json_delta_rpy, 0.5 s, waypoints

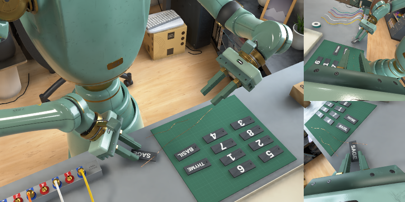R 436 -136 23, 47 52 -71, 67 -74 -10, 24. L 490 71 147, -10 -85 -52, -99 11 1, 30. Camera 840 -399 744, -53 42 -74, 62 78 0

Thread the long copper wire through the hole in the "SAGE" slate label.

{"right": {"position": {"x": 1.1, "y": -8.3, "z": -7.8}, "rotation": {"roll": -4.4, "pitch": -4.3, "yaw": 5.5}, "grip": 0.00}}
